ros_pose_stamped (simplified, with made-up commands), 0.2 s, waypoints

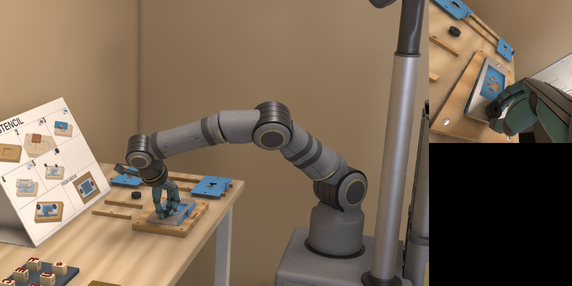R 484 66 894, 0 0 -100, -37 -93 0, 20, tips 8 22 104, 19 58 106, 5 52 104. Base. Camera -50 1587 1549, 25 -93 -28, -96 -27 4
pose: {position: {x: 0.4836, y: 0.0665, z: 0.8944}, orientation: {x: -0.982, y: 0.190, z: -0.002, w: 0.001}}
gripper: {position: 0.0202}
thumb: {thumb_x: 0.0076, thumb_y: 0.0223, thumb_z: 0.1037}
index: {index_x: 0.0188, index_y: 0.0580, index_z: 0.1063}
middle: {middle_x: 0.0047, middle_y: 0.0523, middle_z: 0.1041}
base: {forward: 0.0000, left: 0.0000, turn_left: 0.000}

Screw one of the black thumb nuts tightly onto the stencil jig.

pose: {position: {x: 0.4863, y: 0.0651, z: 0.8941}, orientation: {x: -0.982, y: 0.188, z: -0.003, w: 0.001}}
gripper: {position: 0.0261}
thumb: {thumb_x: 0.0101, thumb_y: 0.0173, thumb_z: 0.1037}
index: {index_x: 0.0182, index_y: 0.0620, index_z: 0.1058}
middle: {middle_x: 0.0052, middle_y: 0.0573, middle_z: 0.1041}
base: {forward: 0.0001, left: 0.0000, turn_left: 0.000}
